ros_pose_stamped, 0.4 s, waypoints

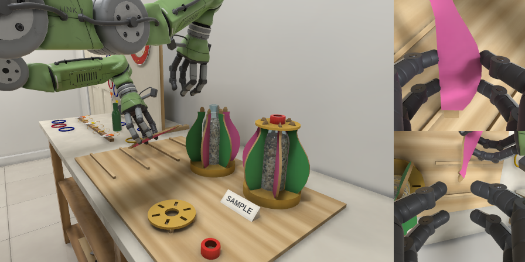R 559 -55 988, -1 34 -94, 11 93 34, 24, tips 18 -20 146, 18 20 147, -18 20 147, -18 -20 147. L 494 46 831, 2 -55 -84, -80 -51 32, 38, tips 19 27 146, 18 -27 146, -18 -27 146, -18 27 146. Base. Camera 35 -583 1066, 71 65 -27, 67 -74 1
right_pose: {position: {x: 0.5586, y: -0.0549, z: 0.9876}, orientation: {x: -0.052, y: -0.983, z: -0.173, w: 0.013}}
right_gripper: {position: 0.0242}
right_thumb: {thumb_x: 0.0184, thumb_y: -0.0202, thumb_z: 0.1463}
right_index: {index_x: 0.0184, index_y: 0.0200, index_z: 0.1466}
right_middle: {middle_x: -0.0184, middle_y: 0.0200, middle_z: 0.1466}
right_ring: {ring_x: -0.0184, ring_y: -0.0199, ring_z: 0.1466}
left_pose: {position: {x: 0.4938, y: 0.0459, z: 0.8308}, orientation: {x: 0.858, y: -0.426, z: 0.135, w: 0.253}}
left_gripper: {position: 0.0383}
left_thumb: {thumb_x: 0.0190, thumb_y: 0.0270, thumb_z: 0.1461}
left_index: {index_x: 0.0184, index_y: -0.0274, index_z: 0.1461}
left_middle: {middle_x: -0.0184, middle_y: -0.0272, middle_z: 0.1461}
left_ring: {ring_x: -0.0184, ring_y: 0.0270, ring_z: 0.1458}
base: {forward: 0.0000, left: 0.0000, turn_left: 0.000}

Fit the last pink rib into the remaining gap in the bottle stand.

right_pose: {position: {x: 0.5668, y: -0.0314, z: 0.9794}, orientation: {x: 0.012, y: -0.964, z: -0.265, w: 0.001}}
right_gripper: {position: 0.0246}
right_thumb: {thumb_x: 0.0184, thumb_y: -0.0204, thumb_z: 0.1463}
right_index: {index_x: 0.0184, index_y: 0.0202, index_z: 0.1467}
right_middle: {middle_x: -0.0184, middle_y: 0.0203, middle_z: 0.1467}
right_ring: {ring_x: -0.0184, ring_y: -0.0205, ring_z: 0.1462}
left_pose: {position: {x: 0.5473, y: 0.0338, z: 0.8633}, orientation: {x: 0.693, y: -0.567, z: 0.293, w: 0.336}}
left_gripper: {position: 0.0234}
left_thumb: {thumb_x: 0.0183, thumb_y: 0.0053, thumb_z: 0.1385}
left_index: {index_x: 0.0184, index_y: 0.0041, index_z: 0.1336}
left_middle: {middle_x: -0.0184, middle_y: 0.0043, middle_z: 0.1336}
left_ring: {ring_x: -0.0184, ring_y: -0.0021, ring_z: 0.1348}
base: {forward: -0.0001, left: 0.0001, turn_left: 0.000}
